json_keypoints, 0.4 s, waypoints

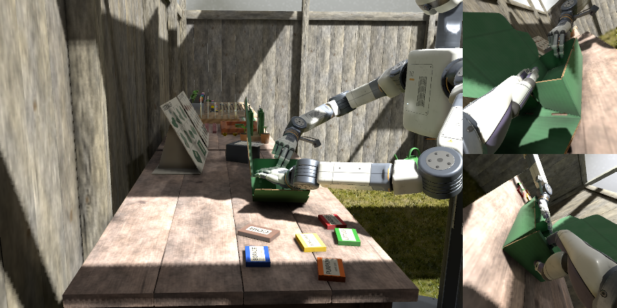R 550 -143 45, 46 32 -83, 9 91 40, 4, tips 14 40 121, 23 58 124, 6 61 124, -10 43 56, -22 42 51. L 584 90 15, 10 -48 -87, -38 79 -48, 29, tips 52 -104 74, 27 -143 97, 4 -154 102, -17 -145 97, -40 -121 86. Base. Camera 788 1378 428, -4 -98 -21, -100 4 0
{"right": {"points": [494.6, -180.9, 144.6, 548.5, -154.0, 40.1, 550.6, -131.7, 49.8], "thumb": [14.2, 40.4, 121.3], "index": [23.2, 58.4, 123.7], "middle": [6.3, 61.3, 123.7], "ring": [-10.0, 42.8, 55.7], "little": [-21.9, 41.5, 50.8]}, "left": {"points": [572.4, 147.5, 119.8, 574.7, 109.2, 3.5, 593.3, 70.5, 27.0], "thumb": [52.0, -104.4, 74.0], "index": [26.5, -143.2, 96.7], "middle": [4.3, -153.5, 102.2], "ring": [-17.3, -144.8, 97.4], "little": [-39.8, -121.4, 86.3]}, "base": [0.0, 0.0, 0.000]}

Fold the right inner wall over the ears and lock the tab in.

{"right": {"points": [499.0, -152.1, 149.2, 549.9, -148.5, 40.1, 551.8, -128.7, 43.5], "thumb": [21.8, 58.9, 112.6], "index": [21.9, 50.3, 120.8], "middle": [5.4, 49.0, 116.8], "ring": [-10.2, 43.0, 55.4], "little": [-21.1, 40.7, 51.5]}, "left": {"points": [571.8, 148.4, 107.1, 571.9, 110.4, -9.3, 590.8, 71.6, 13.6], "thumb": [52.0, -105.1, 74.3], "index": [27.1, -143.4, 97.3], "middle": [4.2, -152.8, 102.8], "little": [-40.5, -119.4, 89.5]}, "base": [0.0, -0.1, 0.001]}
